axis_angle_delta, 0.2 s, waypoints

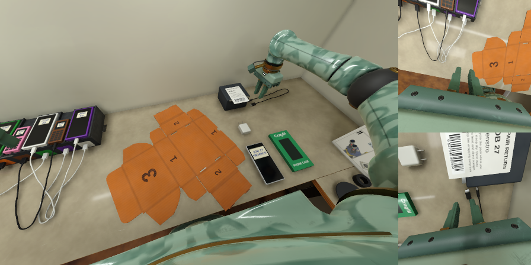R 584 -436 846, 0 0 -100, 99 11 0, 25. L 413 325 1035, 1 0 -100, 0 -100 1, 18. Base. Camera 175 -20 1266, 54 -16 -83, -28 -96 0

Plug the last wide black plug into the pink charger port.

right position: 1.0 -0.1 -2.1; rotation: -0.19 -0.35 0.92 0.5
left position: 0.0 0.0 0.0
base: 0.0 -0.1 0.0
